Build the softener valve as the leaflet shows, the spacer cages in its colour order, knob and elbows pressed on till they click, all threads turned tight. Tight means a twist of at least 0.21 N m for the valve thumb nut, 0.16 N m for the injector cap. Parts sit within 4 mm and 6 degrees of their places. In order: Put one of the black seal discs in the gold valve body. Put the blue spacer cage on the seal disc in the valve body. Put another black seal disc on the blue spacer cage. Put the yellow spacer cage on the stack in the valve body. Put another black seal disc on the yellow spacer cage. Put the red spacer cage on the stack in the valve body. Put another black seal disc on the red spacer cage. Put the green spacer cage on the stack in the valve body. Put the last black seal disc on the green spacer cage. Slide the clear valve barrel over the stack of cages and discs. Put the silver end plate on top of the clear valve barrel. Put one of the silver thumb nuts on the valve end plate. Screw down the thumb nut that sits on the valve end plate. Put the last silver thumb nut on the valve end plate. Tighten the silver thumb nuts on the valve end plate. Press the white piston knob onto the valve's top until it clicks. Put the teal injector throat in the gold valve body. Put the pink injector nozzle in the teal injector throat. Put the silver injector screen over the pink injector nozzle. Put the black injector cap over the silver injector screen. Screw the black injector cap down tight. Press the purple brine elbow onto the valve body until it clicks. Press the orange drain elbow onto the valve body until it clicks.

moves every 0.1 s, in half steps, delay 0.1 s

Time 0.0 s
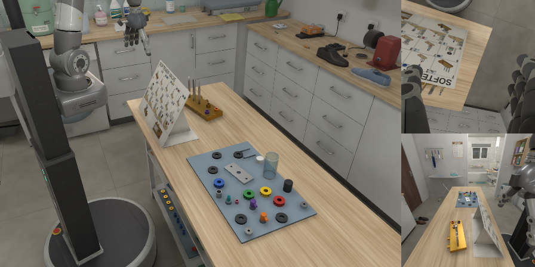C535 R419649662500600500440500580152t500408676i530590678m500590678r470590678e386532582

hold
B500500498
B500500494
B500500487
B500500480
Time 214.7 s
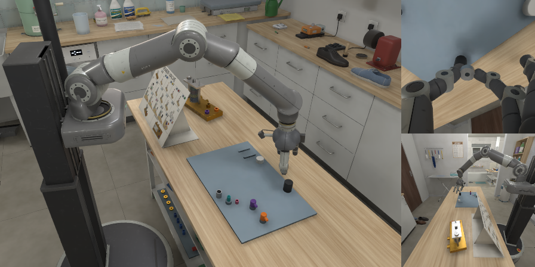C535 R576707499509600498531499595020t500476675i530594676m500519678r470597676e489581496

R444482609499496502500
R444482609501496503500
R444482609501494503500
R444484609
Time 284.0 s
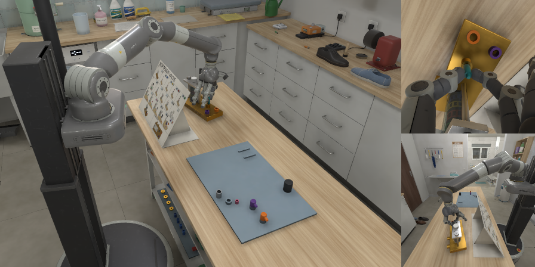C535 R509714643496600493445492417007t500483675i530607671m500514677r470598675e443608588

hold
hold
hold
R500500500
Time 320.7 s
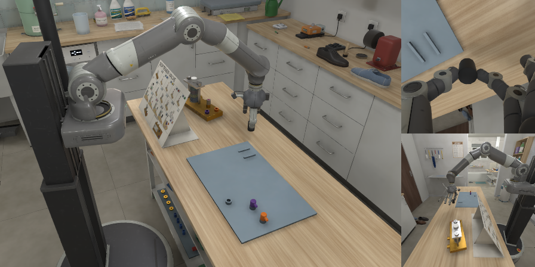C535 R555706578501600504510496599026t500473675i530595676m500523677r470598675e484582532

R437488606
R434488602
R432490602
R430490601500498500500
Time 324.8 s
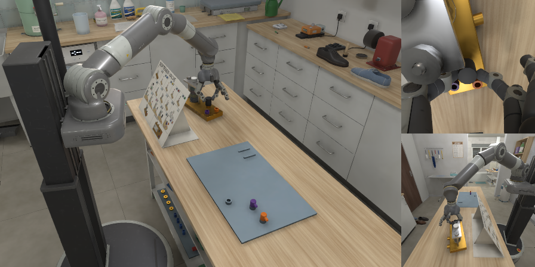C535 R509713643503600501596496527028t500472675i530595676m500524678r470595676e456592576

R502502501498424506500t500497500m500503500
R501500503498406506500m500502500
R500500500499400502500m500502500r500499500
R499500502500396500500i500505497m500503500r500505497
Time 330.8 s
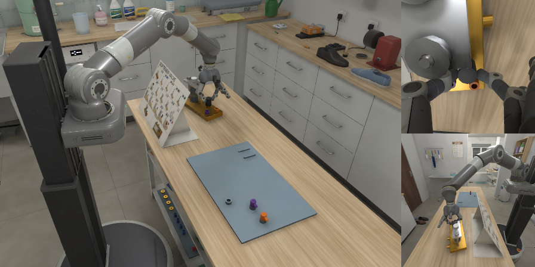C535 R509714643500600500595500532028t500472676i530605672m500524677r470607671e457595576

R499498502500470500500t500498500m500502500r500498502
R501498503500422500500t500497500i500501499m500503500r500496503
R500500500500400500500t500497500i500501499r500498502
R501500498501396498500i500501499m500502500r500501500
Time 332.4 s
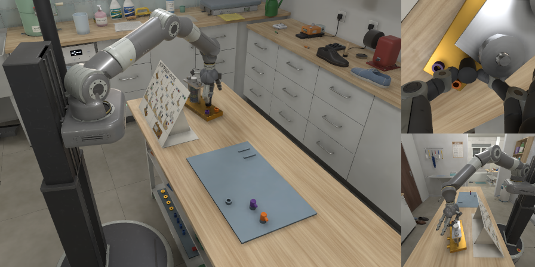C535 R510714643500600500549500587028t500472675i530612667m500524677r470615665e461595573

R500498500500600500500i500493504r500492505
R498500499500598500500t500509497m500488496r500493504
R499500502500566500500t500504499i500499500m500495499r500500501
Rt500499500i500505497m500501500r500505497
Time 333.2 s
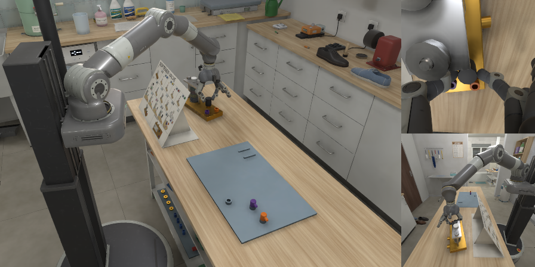C535 R509714644500600500579500561034t500469676i530610669m500526678r470611668e460595574

R501500498500396500500i500503498m500502500r500503498
R501500498500398500500t500502500i500515488m500498500r500513490
R501500498500430500500t500505500m500495500r500513490
R501500498500476500500
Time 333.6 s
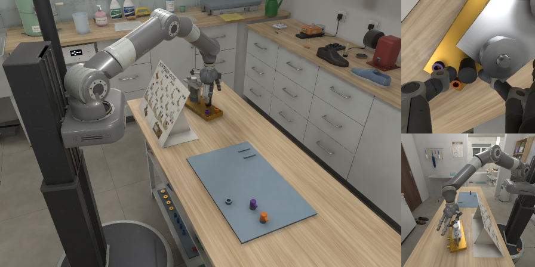C535 R509714643500600500515500599035t500469676i530618663m500527678r470618662e464595571

R500500500500502500500t500502500m500499500
R500500500500506500500t500502499i500499500m500496498r500499500
R500500500500506500500t500505498i500494505m500490497r500496503
R500500500500508500500t500509497i500493506m500486495r500493506
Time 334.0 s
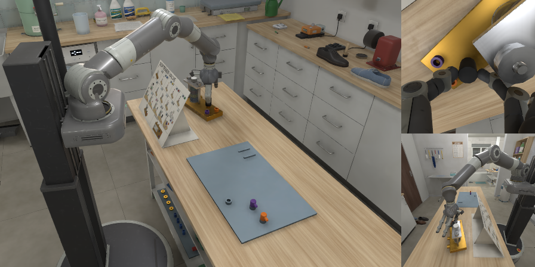C535 R509714643500600500512500599030t500471676i530623658m500525678r470623658e464595571

R498498499500536500500i500492506r500492506
R498498499500574500500t500509498i500492506m500486496r500492506
R500498500500594500500i500492506r500492506
R500498500500600500500i500492505r500492505
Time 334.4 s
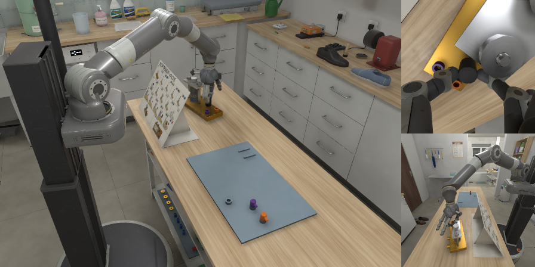C535 R510714643500600500557500582028t500472676i530613666m500524678r470613666e461595573

R500498500500600500500t500509497i500492505r500492505
R500500500500598500500t500508497i500493504m500488496r500493504
R500500500500566500500t500504499i500500501m500495499r500501500
R499498502500522500500t500499500i500505497m500501500r500505497
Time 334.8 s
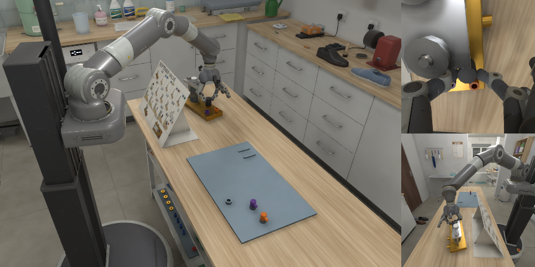C535 R510714643500600500595500532028t500472676i530605671m500523678r470606671e457595576

R499498502500470500500t500498500m500502500
R499498502500424500500t500497500m500503500
R500500500500400500500t500497500m500503500
R501500498500394500500
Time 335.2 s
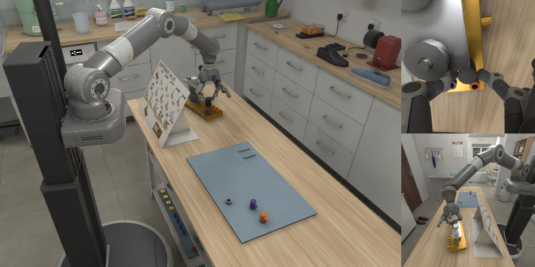C535 R509714644500600500580500560033t500469676i530610668m500526678r470611668e460595574

R501500498500396500500t500499500i500503498m500503500r500503498
R498500499500400500500t500502500i500514489m500498500r500514489
R501500498500430500500t500505500m500496500
Rt500505500r500510492
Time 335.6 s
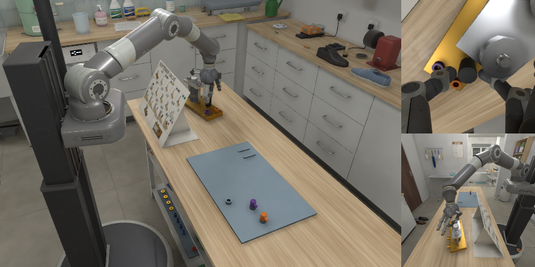C535 R509714643500600500515500599035t500469676i530618662m500527678r470618662e464595571

Rt500502500m500499500
Rt500502499i500500501m500495498r500499501
R500500500500502500500t500505498i500495505m500490497r500494505
Rt500509497i500493506m500485495r500493506
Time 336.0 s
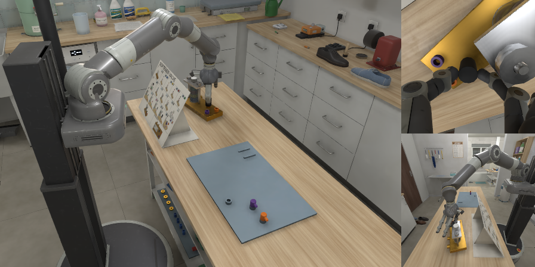C535 R510714643500600500511500599029t500472676i530623658m500525678r470623658e464595571

R497498501500502500500i500493506r500492506
R497498501500532500500t500509498i500492506m500486496r500492506
R498498499500574500500i500492506r500492506
R500498500500598500500i500492506r500492505
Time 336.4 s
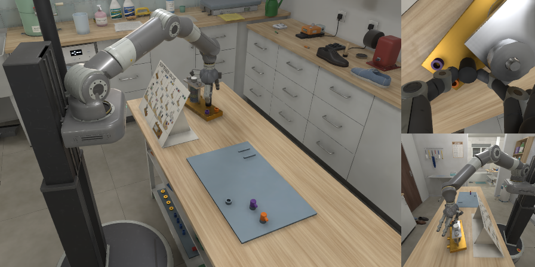C535 R510714643500600500537500593028t500472676i530614666m500523678r470613666e462595572

R500500500500604500500t500509497i500492505r500492505
R500500500500604500500i500493505m500487496r500492505
R500498500500602500500t500508498i500496502m500489497r500493504
R499498502500570500500t500504499i500501500m500495499r500499501
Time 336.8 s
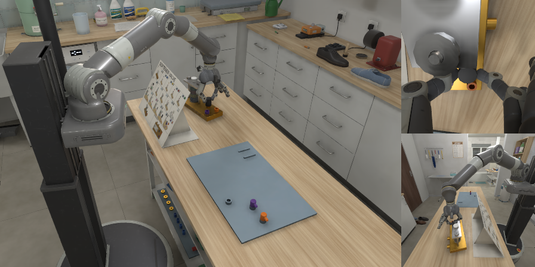C535 R510714643500600500593500538028t500472676i530607671m500523678r470604672e458595575

Rt500499500i500503498m500501500r500504497
R499500502500470500500t500498500m500502500
R499500502500422500500t500497500m500503500
R500500500500400500500t500496500m500503500
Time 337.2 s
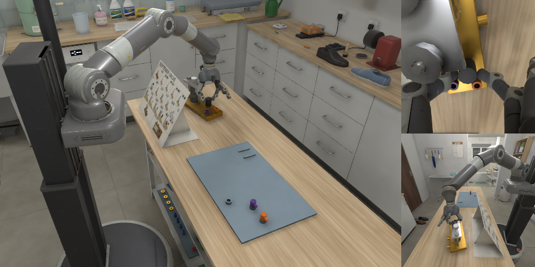C535 R509714644500600500585500553033t500470676i530609670m500526678r470607669e459595575

R501498498502396501500
R501498498502396501500t500499500i500505496m500503500r500507496
R501500498500398500500t500502500i500515488m500498500r500517488
R501500498500430500500t500505500m500495500
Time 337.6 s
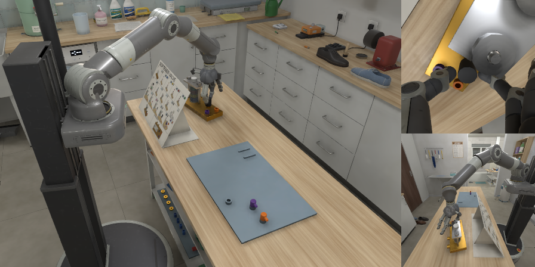C535 R509714643500600500515500599036t500468676i530616664m500528678r470619662e463595571

Rt500505500m500495500
R500500500500500500500t500505500
R500500500500508500500t500502499i500501499m500495498r500499500
R500500500500508500500t500505498i500497503m500490497r500496503
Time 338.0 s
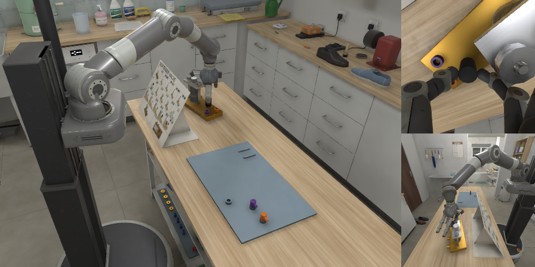C535 R509714643500600500512500599030t500471676i530624658m500525678r470624658e464595571

R500500500500508500500t500507497i500492507m500487495r500493506
R497500501500534500500i500492507r500492506
R498498499500572500500i500490508r500492506
R500498500500594500500t500509498i500492506m500486496r500492506
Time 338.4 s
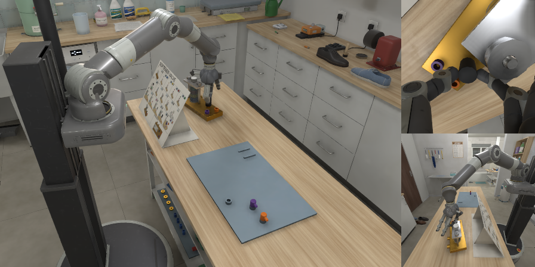C535 R509714643500600500540500592028t500472675i530616665m500524677r470615665e462595572

R500498500500600500500i500493505r500492505
R500498500500602500500r500492505
R500500500500598500500m500488496r500493504
R499498502500566500500t500504499i500501500m500495499r500501500
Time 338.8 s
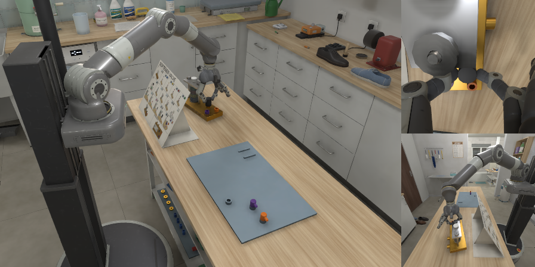C535 R510714643500600500593500538028t500471676i530609669m500523678r470606670e458595575

R499498502t500499500i500502499m500501500r500505497
R499500502500470500500t500498500m500502500
R499498502500422500500t500497500m500503500
R500500500500400500500t500497500m500503500
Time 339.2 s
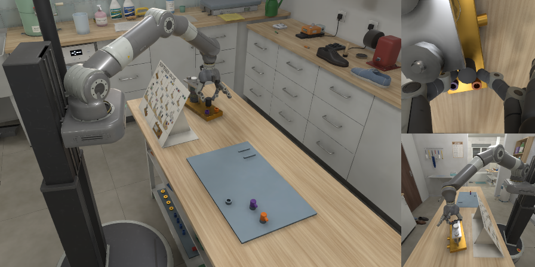C535 R509714644500600500585500553033t500469676i530611668m500526678r470611668e459595575

R501500498500396500500
R501500498500396500500t500499500i500506495m500503500r500506496
R501498498500398500500t500502500i500514489m500498500r500514490
R501500498500430500500t500505500m500496500
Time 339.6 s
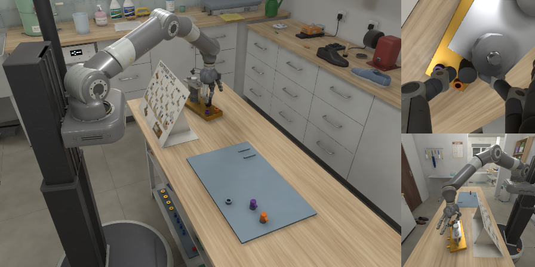C535 R509714643500600500521500598037t500468676i530616664m500528678r470617664e463595571

Rt500505500
R500500500500500500500t500505500m500499500
R500500500500506500500t500502499i500499500m500495498r500500501
R500500500500508500500t500505498i500496504m500490497r500494505
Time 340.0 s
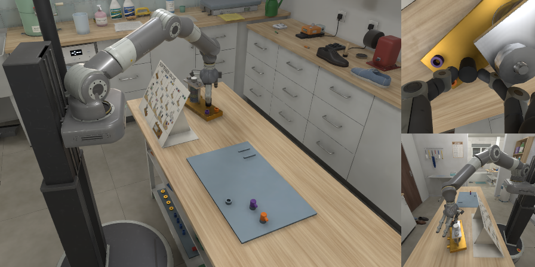C535 R510714643500600500512500599031t500472676i530624658m500526678r470625657e464595571

R500500500500508500500t500507497i500493506m500486495r500493506
R497500501500534500500i500492506m500487496r500490508
R498498499500574500500t500508498i500492506m500487496r500494505
R498498499500596500500t500509498i500492506m500486496r500496503
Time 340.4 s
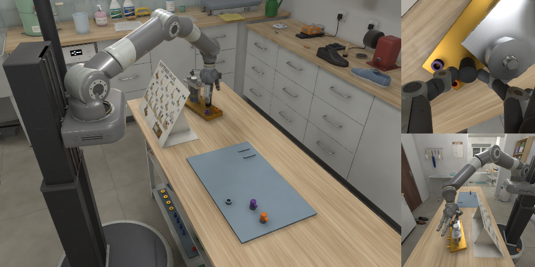C535 R510714643500600500540500591029t500472675i530615665m500524677r470611668e462595572

R500498500500600500500i500492505r500498502
R500498500500600500500i500492505
R499500502500598500500i500493504m500488496r500498501
R499498502500568500500t500504499i500501500m500495499r500501500
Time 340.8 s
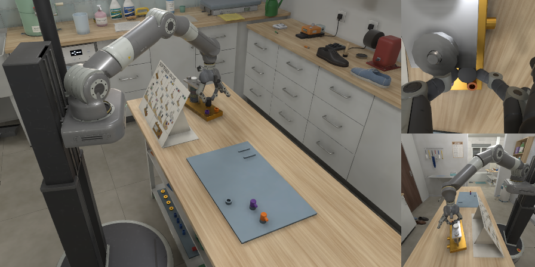C535 R510714643500600500593500537028t500472676i530606670m500523678r470608670e458595576

R499498502500522500500t500500499i500505497m500501500r500503498
R499498502500468500500t500498500m500502500
R499498502500422500500t500497500m500503500
R499500502502400501500t500497500m500503500
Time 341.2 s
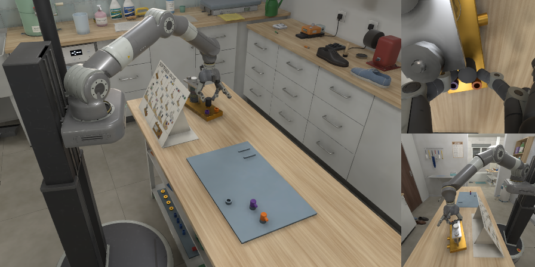C535 R509714643500600500585500553033t500470676i530611668m500526678r470611668e459595575

R500500500502396501500
R501500498501398498500t500499500i500504497m500502500r500503497
R501500498500398500500t500502500i500514489m500498500r500514489
R501498498500430500500t500505500m500495500
